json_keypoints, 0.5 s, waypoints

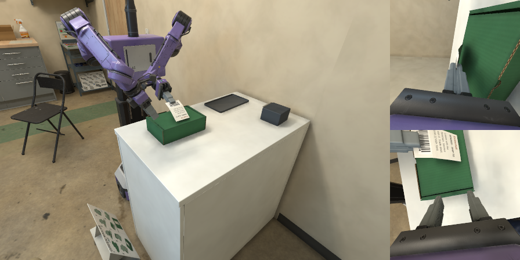R 596 -184 1047, 1 49 -87, 100 -2 1, 50. L 532 -42 1041, 94 -1 -35, -35 0 -94, 0. Base. Camera 1309 -523 1442, -66 54 -52, 61 79 4
{"right": {"points": [594.5, -242.4, 1151.2, 561.0, -183.1, 1046.3, 631.3, -184.3, 1046.8]}, "left": {"points": [420.0, -41.4, 1083.1, 528.9, -42.2, 1031.6, 536.0, -42.3, 1050.7]}, "base": [0.0, 0.0, 0.000]}

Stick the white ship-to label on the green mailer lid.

{"right": {"points": [594.1, -166.0, 1129.9, 560.6, -106.6, 1025.0, 630.9, -107.9, 1025.4]}, "left": {"points": [408.3, -41.1, 1035.3, 517.6, -42.2, 984.8, 524.4, -42.2, 1003.6]}}
